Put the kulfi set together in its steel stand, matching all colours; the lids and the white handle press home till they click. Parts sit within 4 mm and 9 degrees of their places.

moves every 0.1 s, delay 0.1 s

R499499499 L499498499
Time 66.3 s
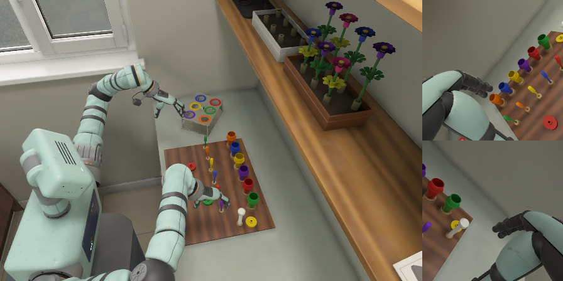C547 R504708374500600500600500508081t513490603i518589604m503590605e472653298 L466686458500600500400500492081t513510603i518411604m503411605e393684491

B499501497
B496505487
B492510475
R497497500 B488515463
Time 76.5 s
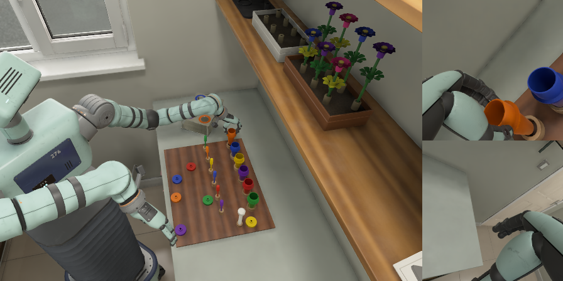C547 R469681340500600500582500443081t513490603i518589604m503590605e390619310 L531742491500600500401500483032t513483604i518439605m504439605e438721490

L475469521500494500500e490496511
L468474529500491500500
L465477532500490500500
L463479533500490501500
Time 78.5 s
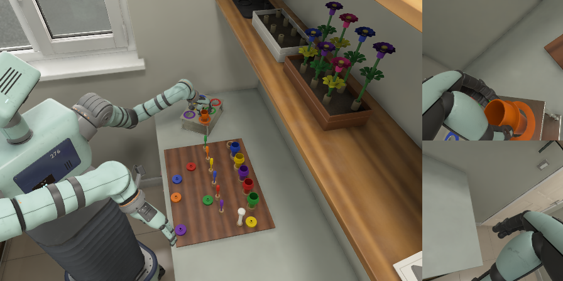C547 R469681340500600500582500443081t513490603i518589604m503590605e390619310 L499743522501600500412501453031t513483604i518440605m504439605e412726497

L499510500
L498502500
hold
hold
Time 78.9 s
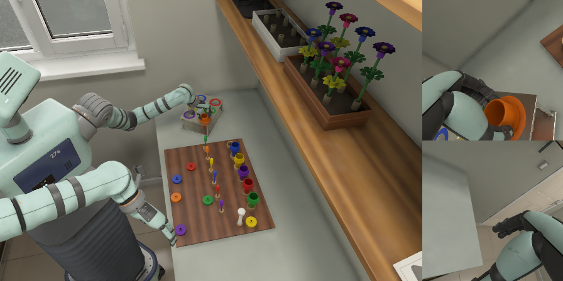C547 R469681340500600500582500443081t513490603i518589604m503590605e390619310 L499748522501600501412501453031t513483604i518440605m504439605e411727495

L499498500t501492499i499506499m500502500
Lt500497500i500502500m500501500
Lt500501500i500499500m500499500
Lt500501500i500499500m500499500
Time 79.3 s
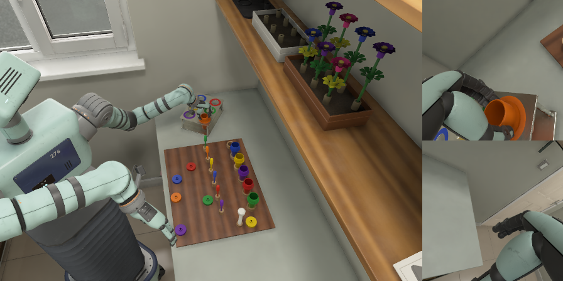C547 R469681340500600500582500443081t513490603i518589604m503590605e390619310 L499748522501600501412501453033t513484604i518439605m504439605e411727495

Lt500502500i500498500m500498500
L499495499t500502500i500498500m500497500
L499486499t500505500i500494500m500494500
L500477498t500510500i500489500m500489500
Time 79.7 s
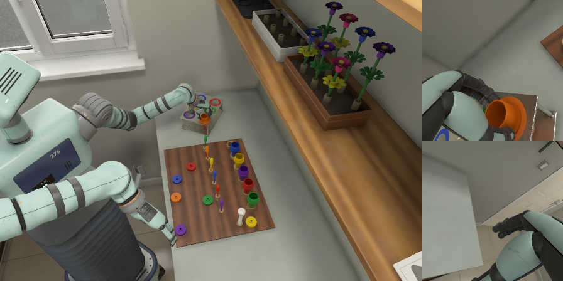C547 R469681340500600500582500443081t513490603i518589604m503590605e390619310 L500746522501600500412501453038t513487604i518436605m504436605e411727495

L505475490500502500500t500515500i500484500m500485500
L513477480500505500500t500512500m500488500
L521483470499509500500
L526488463499511500500m500497500
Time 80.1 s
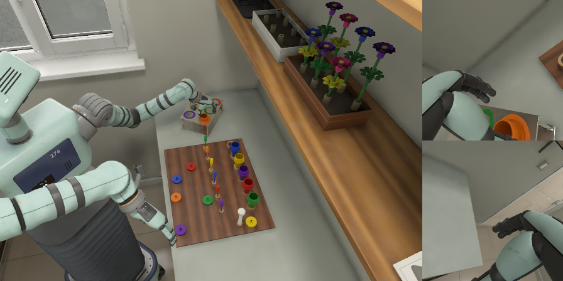C547 R469681340500600500582500443081t513490603i518589604m503590605e390619310 L504737516501600501409501458067t512500604i518421606m503421605e415725497

L529491460500511500500
L529493460500511500500e529499489
L528493460500511500500
L528494459500512500500
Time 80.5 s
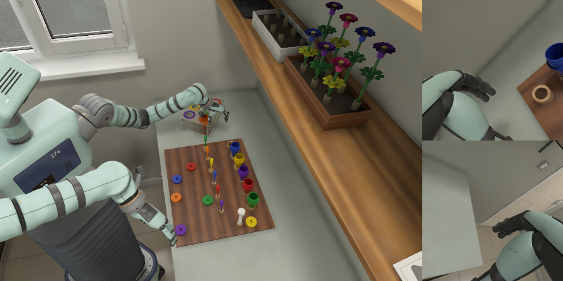C547 R469681340500600500582500443081t513490603i518589604m503590605e390619310 L517734498500600500403500474070t512502604i518420605m503420605e427723494

L528495460499512500500
L527497460499511499500
L525501464500510499500
L521506470500509500500
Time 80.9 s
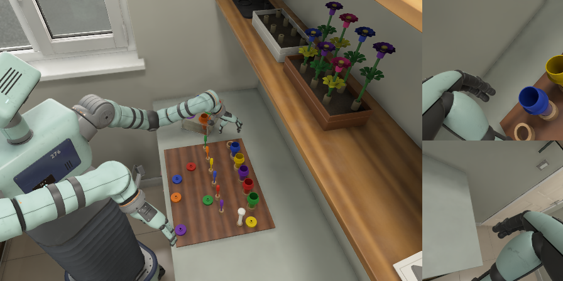C547 R469681340500600500582500443081t513490603i518589604m503590605e390619310 L529733481500600500400500491070t512502604i518420605m503420605e439721488

L513512481
L504515492499502499500
L499510497
hold
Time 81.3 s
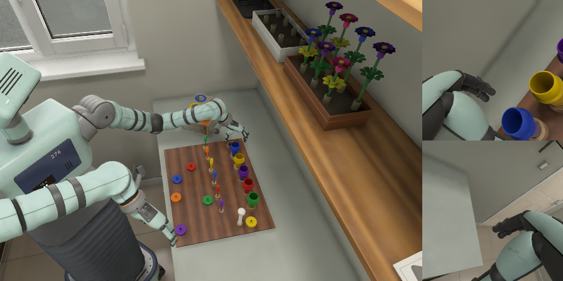C547 R469681340500600500582500443081t513490603i518589604m503590605e390619310 L535739474500600500400500497070t512502604i518420605m503420605e444721484

hold
hold
L500510500t500496500i499503500m500503500
L500521500t500491500i499508500m500508500
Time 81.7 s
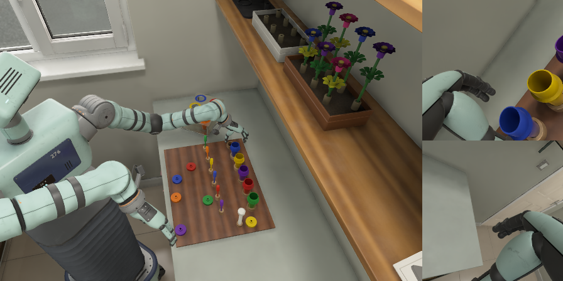C547 R469681340500600500582500443081t513490603i518589604m503590605e389619310 L534740474500600500400500498070t512502604i518420605m503420605e443722484

L499519500t500487500i500512500m500512500
L498512500t500487500i500511500m500512500
L498505500t500488500i500512500m500512500
Lt500489500i500512500m500512500
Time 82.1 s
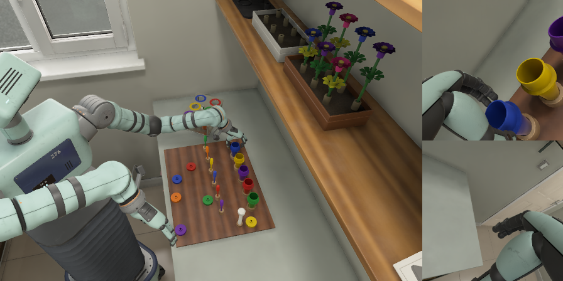C547 R469681340500600500582500443081t513490603i518589604m503590605e390619310 L535748474500600500400500498044t513489604i518432605m503432605e441724483

Lt500501500i500502500m500501500
Lt500497499i500502499m500501499
Lt501492499i500504499m500501499
L498496500t501487498i500508499m500505499
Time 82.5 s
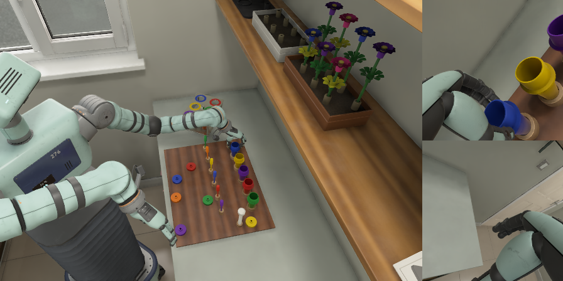C547 R469681340500600500582500443081t513490603i518589604m503590605e390619310 L535749474500600500400500498034t513485604i518438605m503437605e441724483

L498484500t501489498
L498472501t500489498i499508498m500505499
L494468509500498500500i499508498m500505499e505493504
L489470520500495500500
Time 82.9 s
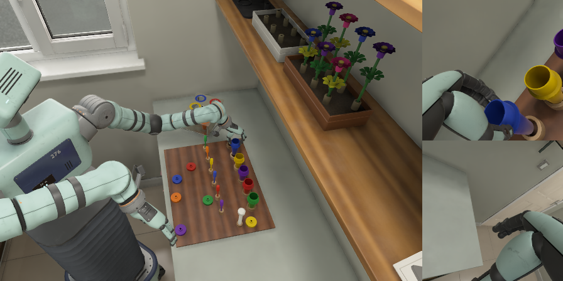C547 R469681340500600500582500443081t513490603i518589604m503590605e390619310 L534741474500600500400500497031t513483604i518439605m503439605e442723484

R498499500 L483475533500492500500
L479481543500490500500
L477485548500489500500
L476486548501489500500
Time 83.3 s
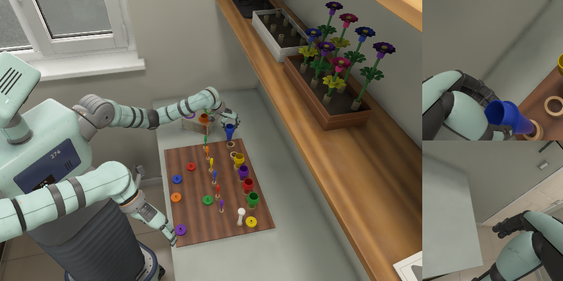C547 R469681340500600500582500443081t513490603i518589604m503590605e390619310 L527732490500600499401500484031t513483604i517440605m503439605e439720490

L476487548501489500500
L476488548500489501500
L476489548500489501500e488495512
L476489548501488500500
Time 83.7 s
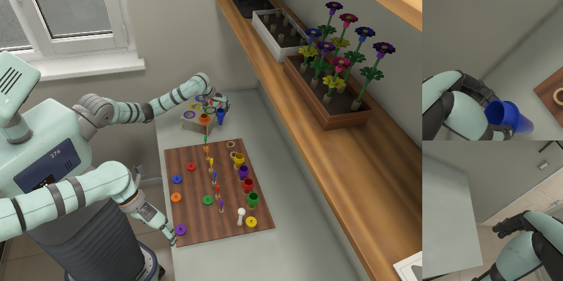C547 R469681340500600500582500443081t513490603i518589604m503590605e390619310 L517727512500600499405500468031t513483604i517440605m503439605e431718497

L476490548501488500500
L476490549501489500500
L476490549501489500500
L476491548501488500500
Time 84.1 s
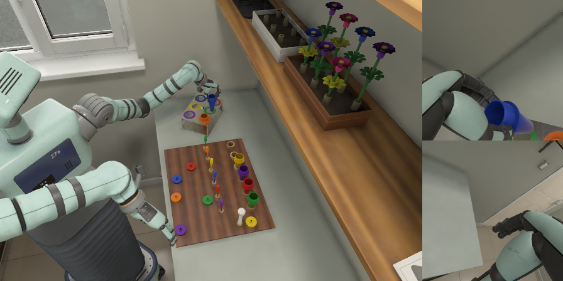C547 R469681340500600500582500443081t513490603i518589604m503590605e390619310 L508723534500600499412500452031t513483604i517440605m503439605e426715503

L476492548501488500500
L476493548501489500500
L478498544501490500500
L481505536501491501500
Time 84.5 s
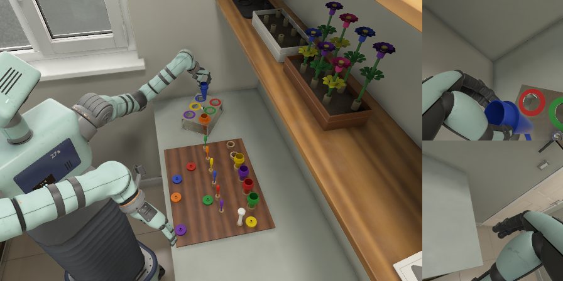C547 R469681340500600500582500443081t513490603i518589604m503590605e390619310 L498721555500600500421500438031t512483604i517440605m503439605e422709508

L488513522500494501500
L495518509
L498512502501499500500
hold
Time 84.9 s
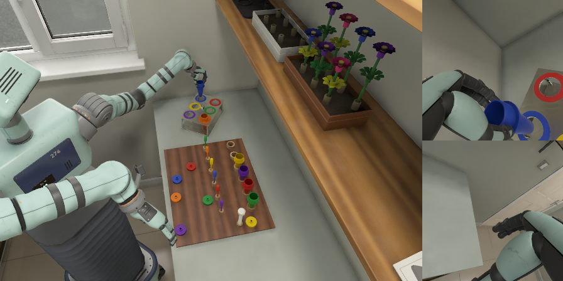C547 R469681340500600500582500443081t513490603i518589604m503590605e390619310 L494727564500600499426499433031t512483604i517440605m503439605e421708509

L499499499
hold
L498500499
L499510499501500500500
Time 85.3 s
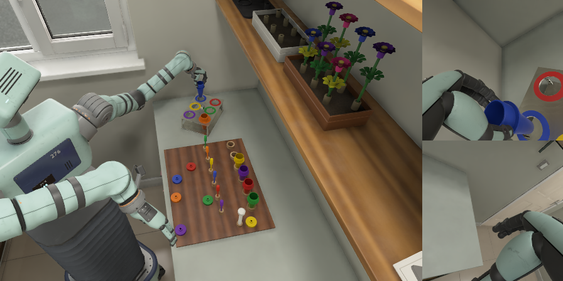C547 R469681340500600500582500443081t513490603i518589604m503590605e390619310 L494728564500600500426500432031t512483604i517440605m503439605e421709509

L500522499502500501500
L500531499
L499536499
L498530499
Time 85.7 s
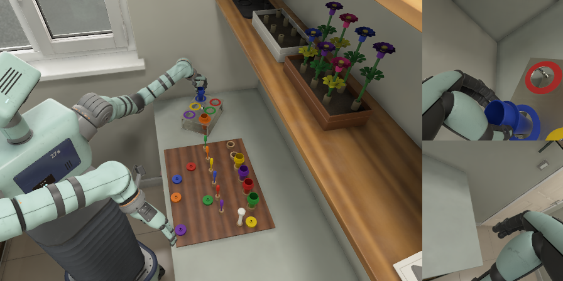C547 R469681340500600500582500443081t513490603i518589604m503590605e390619310 L495739564499600502426500432031t512483604i517440605m503439605e420712507

L498521499
L498510500
hold
L499498499
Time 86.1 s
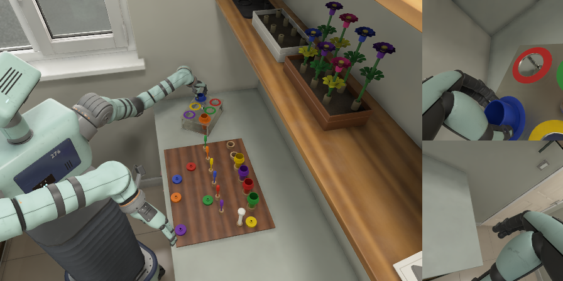C547 R469681340500600500582500443081t513490603i518589604m503590605e390619310 L494748564499600501426500432031t512483604i517440605m503439605e419715505

hold
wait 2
Lt500494499i500504499m500502499
L498499500t500499500i500501500m500501500
Lt500501500i500499500m500499500
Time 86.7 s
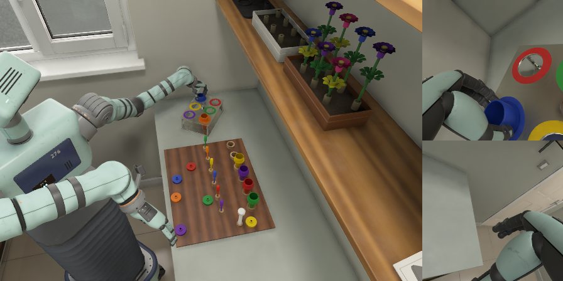C547 R469681340500600500582500443081t513490603i518589604m503590605e390619310 L495748563499600501426500432031t512483604i517440605m503439605e419715505

Lt500501500i500498500m500498500
L499497499t500502500i500498500m500497500
L499495499t500503500i500497500m500497500
L499485499t500508500i500492500m500492500
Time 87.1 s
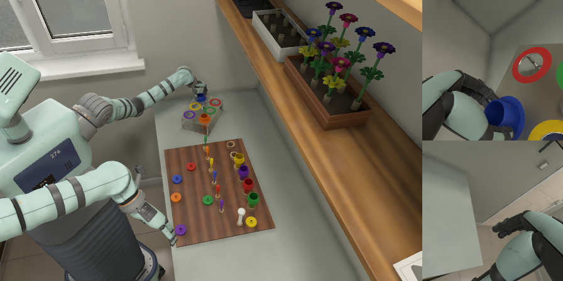C547 R469681340500600500582500443081t513490603i518589604m503590605e390619310 L495748564499600501426500432035t512485604i518437605m503437605e419715505

L500475496500501500500t500513500i500487500m500487500
L504474484500504500500t500514500i500485500m500485500
L510477471500507500500
L516484460500509500500
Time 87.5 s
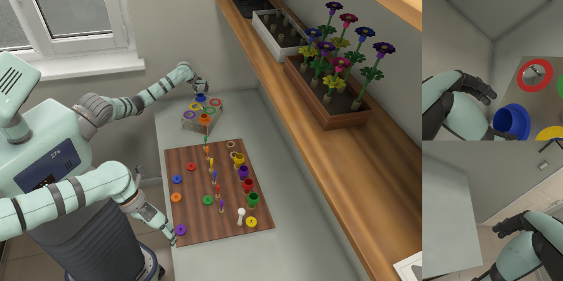C547 R469681340500600500582500443081t513490603i518589604m503590605e390619310 L496740560499600502425500434059t512496605i518425605m503424605e419714506

L519490453499510500500e508511488
L520493450499511500500
L520494449499512500500
L520495449499512500500
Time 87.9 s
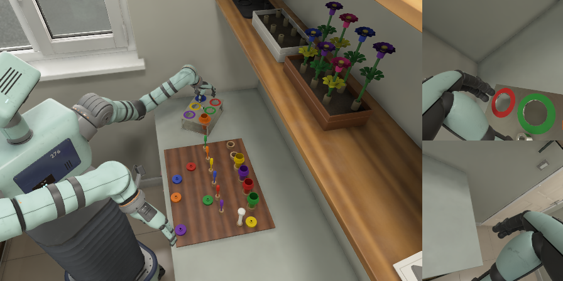C547 R469681340500600500582500443081t513490603i518589604m503590605e390619310 L504735541499600502416500446070t512502604i518420605m503419605e422718501

L520495449499512499500
L519495450499512500500
L520495449499512500500
L520496449499512499500
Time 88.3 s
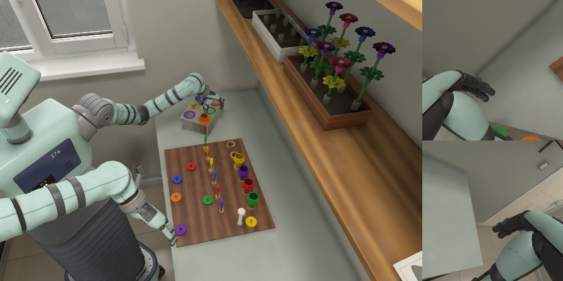C547 R469681340500600500582500443081t513490603i518589604m503590605e390619310 L512733519499600502407500462070t512502604i518420605m503419605e426721497

L520496449499512500500
L520496450498511500500
L520497450498511500500e521502483
L519498450499512500500e521502482
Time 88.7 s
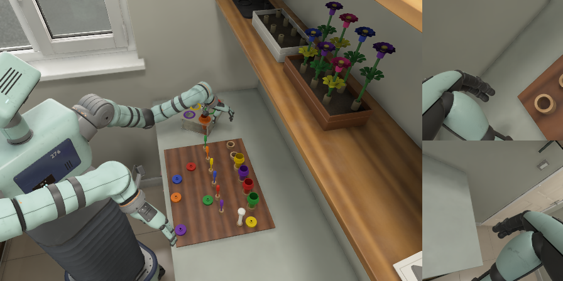C547 R469681340500600500582500443081t513490603i518589604m503590605e390619310 L522732497499600501402500479070t512502604i518420605m503419605e434722492

L519498450499512499500e521500482
L519498450499512499500e521499481
L519499451499511499500
L518503454499510500500
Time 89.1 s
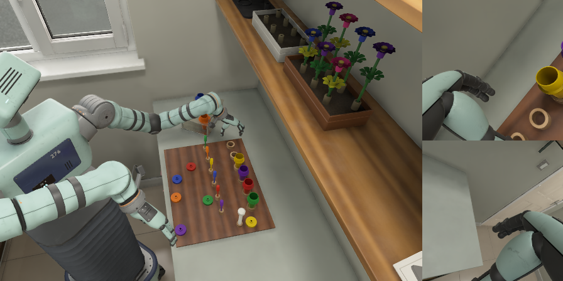C547 R469681340500600500582500443081t513490603i518589604m503590605e390619310 L531732474500600500400500497070t512502604i518420605m503419605e443722483

L516507459500509500500
L510513473500507499500
L503517488
L499511497
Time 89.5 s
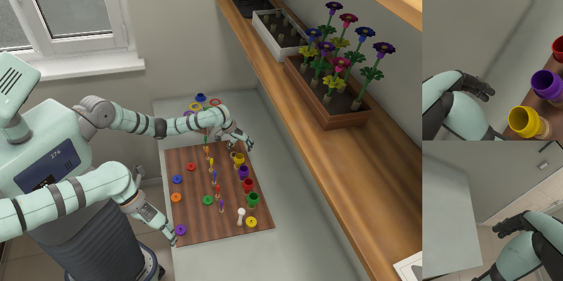C547 R469681340500600500582500443081t513490603i518589604m503590605e390619310 L538737457500600501400499510070t512502604i518420605m503419605e449722476

hold
hold
L499498499
L499500499t500497500i500503500m500503500
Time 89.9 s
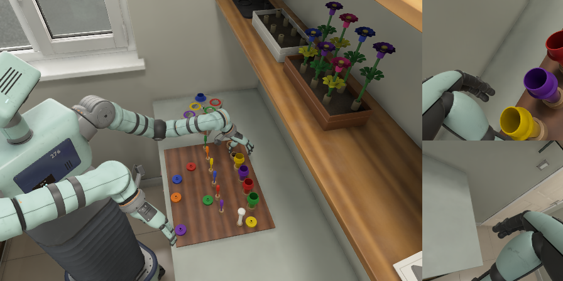C547 R469681340500600500582500443081t513490603i518589604m503590605e390619310 L538740457500600500401500510070t512502604i518420605m503419605e448723475

L499510499t500491500i500509500m500508500
L498520500t500488500i500512500m500512500
L498518501t500488500i500512500m500512500
L498512500t500489500i500512500m500512500
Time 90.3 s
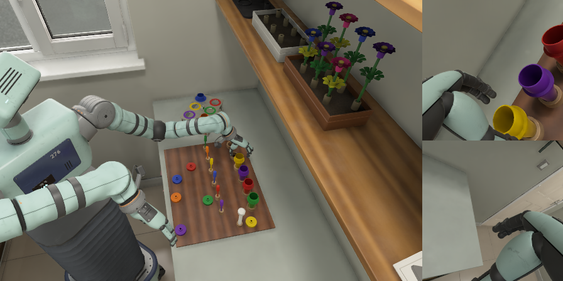C547 R469681340500600500582500443081t513490603i518589604m503590605e390619310 L538745456500600500401500510055t512495605i518427605m503426605e447724475

L498505499t500489500i500512500m500512500
Lt500490500i500505500m500505500
L499498500t500502500i501500500m500505500
Lt501498499i500503499m501501499
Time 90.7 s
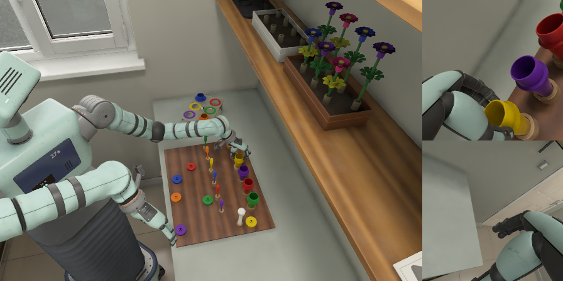C547 R469681340500600500582500443081t513490603i518589604m503590605e390619310 L538749456500600500401500510033t512485605i518439606m503438606e446725475

Lt501494499i500507499m501503499
L499496500t501489498i499507499
L498485500
L497473501t501489498i500507499m500504499
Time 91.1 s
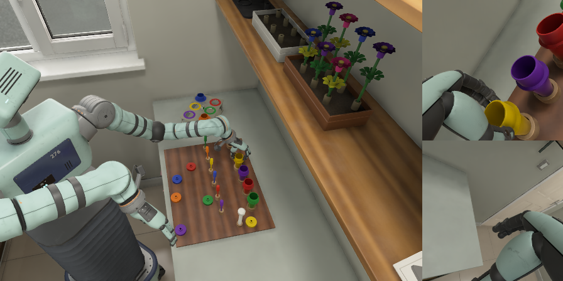C547 R469681340500600500582500443081t513490603i518589604m503590605e390619310 L538748456500600500401500510033t513485605i518440605m504439605e446725475

L494467507500498500500
L489466516500496500500i500508498m500505499
L482470528500493500500t501489498
L477475538500490500500i499508498e489499516
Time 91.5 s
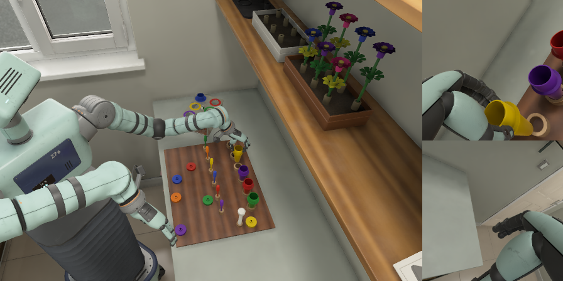C547 R469681340500600500582500443081t513490603i518589604m503590605e390619310 L536736460500600500400500507031t513484604i518440605m504440605e447722478

L475479542500489500500t501488498
L474482543500489501500
L473483543500489501500
L473484543500488500500
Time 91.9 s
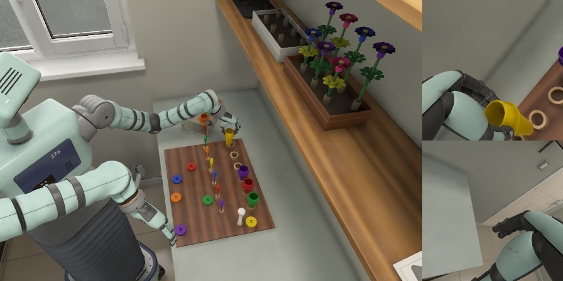C547 R469681340500600500582500443081t513490603i518589604m503590605e390619310 L526727478500600500400500492031t513484604i518441605m504440605e441722486

L474486544500488500500
L473488544501488501500e484498514
L472490545501488501500e484498512
L473491545500488500500
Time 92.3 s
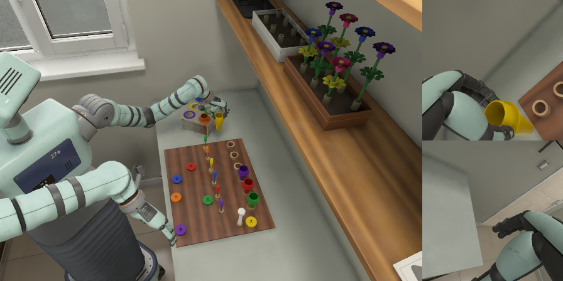C547 R469681340500600500582500443081t513490603i518589604m503590605e390619310 L515721497500600500403500474031t513484604i518441605m504440605e433721493

L473492545500488500500
L472494545501488501500
L472496545501488501500
L473497545501488500500
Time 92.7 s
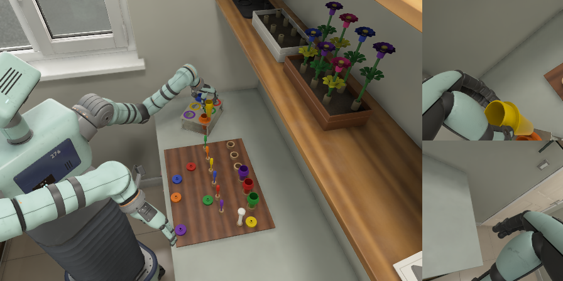C547 R469681340500600500582500443081t513490603i518589604m503590605e390619310 L504719517500600499410500457031t513484604i518441605m504440605e425719499

L473499545501488500500e487498506
L473501544500488500500
L475507539500489500500
L479513533501491500500
